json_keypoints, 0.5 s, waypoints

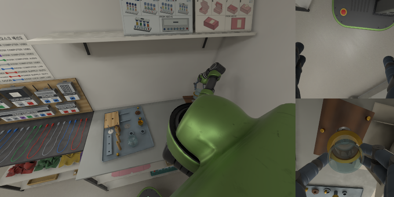R 245 -898 1092, -2 1 -100, -95 32 2, 47, tips 0 -32 145, 12 33 147, -12 32 146. L 73 219 742, 13 0 -99, -99 0 -13, 126, tips 0 75 145, 12 -74 147, -12 -74 147. Base. Head -47 41. Camera 88 -65 1616, 52 -55 -65, -73 -68 0
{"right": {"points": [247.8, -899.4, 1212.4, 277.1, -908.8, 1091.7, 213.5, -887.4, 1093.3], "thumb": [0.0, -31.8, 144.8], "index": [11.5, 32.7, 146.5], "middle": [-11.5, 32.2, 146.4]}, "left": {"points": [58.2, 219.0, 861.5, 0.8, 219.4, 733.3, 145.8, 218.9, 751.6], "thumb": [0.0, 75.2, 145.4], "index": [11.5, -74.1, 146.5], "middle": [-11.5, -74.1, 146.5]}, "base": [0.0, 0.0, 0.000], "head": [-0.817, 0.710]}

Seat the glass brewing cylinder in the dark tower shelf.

{"right": {"points": [248.2, -899.3, 1194.1, 270.6, -907.5, 1073.6, 220.8, -890.7, 1074.7], "thumb": [0.0, -17.2, 142.0], "index": [11.5, 19.4, 143.6], "middle": [-11.5, 20.0, 144.2]}, "left": {"points": [58.6, 219.5, 861.5, 1.1, 219.8, 733.3, 146.1, 219.2, 751.6]}, "base": [-0.1, 0.1, 0.000]}
